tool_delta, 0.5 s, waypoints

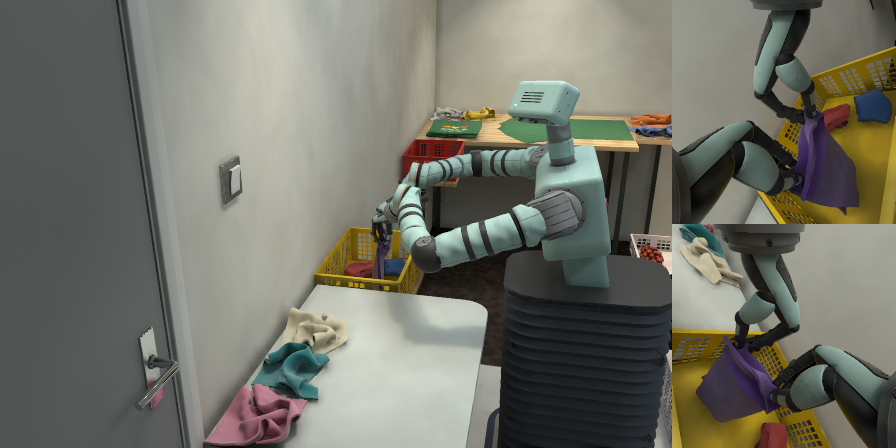R 132 762 1911, -9 100 -1, -98 -9 -17, 2, tips 13 34 104, 18 48 106, 3 50 104. L 113 772 1841, -6 100 7, 71 9 -70, 1, tips 14 -25 105, 18 -40 105, 3 -38 105. Base. Camera 997, -1 36 93, 100 3 0

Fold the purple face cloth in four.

R485527517495500500498t502520491i499485493m500494498 L484472517505500500499t502477492i498514493m501507496 B500500500
